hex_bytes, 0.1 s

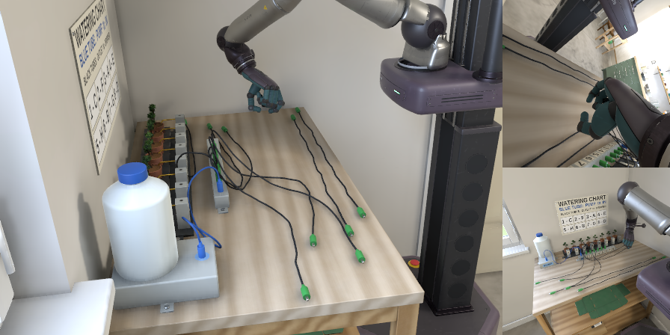R 12 541 1439, -10 96 -27, 94 0 -35, 11, tips 17 28 106, 17 65 107, 7 43 74, -10 40 66, -21 39 60. Base. Camera 1493, -2 44 90, 100 5 0

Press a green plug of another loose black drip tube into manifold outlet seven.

91C8608257FB946723E23800800800800800800800800800800800800800800800800800800
